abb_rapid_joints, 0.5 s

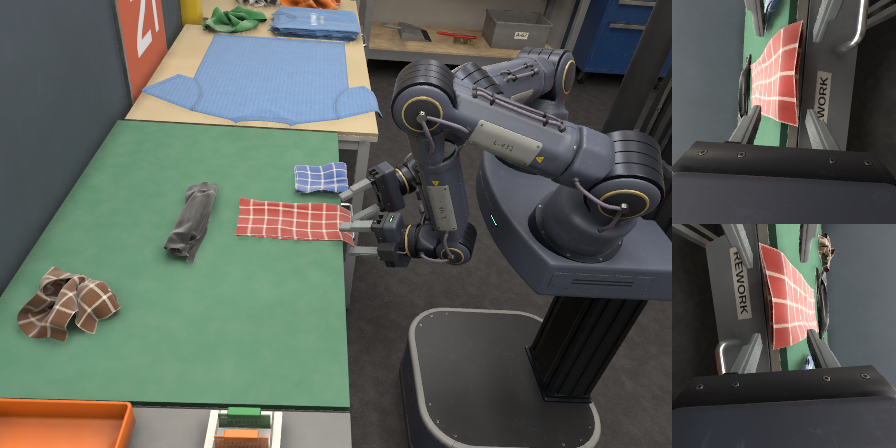R joints -48 97 -40 126 8 -90 -49, 460 -55 745, 86 38 -35, 37 0 93, 58. L joints -13 79 -13 125 -10 -89 -93, 462 53 743, 86 -38 -35, -37 0 -93, 58. Torso joints 475. Base. Camera 551 904 1443, -5 -79 -61, -100 1 7
T_ROB_R: MoveAbsJ [-48.1,97.0,-39.8,126.0,8.2,-89.8,-49.5], vmax, fine, tool0;
T_ROB_R: g_MoveTo 58.3;
T_ROB_L: MoveAbsJ [-13.2,79.3,-12.9,125.3,-9.8,-88.7,-92.7], vmax, fine, tool0;
T_ROB_L: g_MoveTo 57.5;
Set_torso [474.8];
Set_base [0.0,0.0,0.0];

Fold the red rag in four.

T_ROB_R: MoveAbsJ [-48.9,94.9,-40.9,126.7,6.9,-88.3,-49.2], vmax, fine, tool0;
T_ROB_L: MoveAbsJ [-14.3,76.5,-12.5,126.6,-9.1,-87.0,-92.6], vmax, fine, tool0;
